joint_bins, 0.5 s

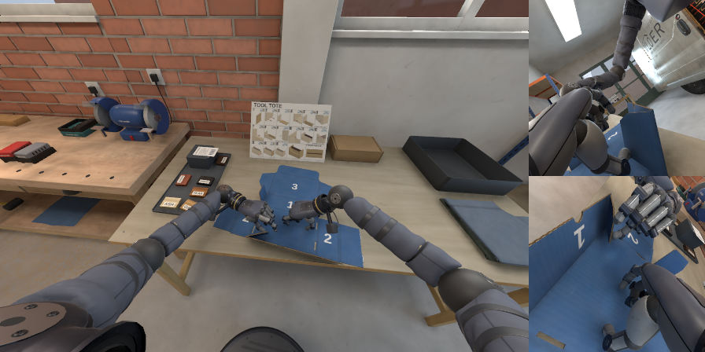R joints 49 28 -63 85 79 -62 -44, 512 -37 9, 1 0 -100, 6 100 0, 39, tips 15 10 115, 15 85 116, 6 43 74, -10 40 66, -22 39 60. L joints 34 25 -40 66 127 -90 -98, 447 61 56, -28 -71 -64, 24 60 -77, 39, tips 14 -10 115, 15 -84 117, 6 -43 74, -10 -40 66, -21 -39 60. Torso joints 720. Base. Head 11 43. Camera 128 16 617, 72 15 -68, 20 -98 0

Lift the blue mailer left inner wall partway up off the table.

128 128 128 128 128 128 128 64 128 128 128 128 128 128 128 128 128 128 128 128 128 128 128 114 153 145 142 133 161 132 84 130 122 121 129 134 121 128 128 128 128 128 128 128 128 128 128 128 128 128 128 128
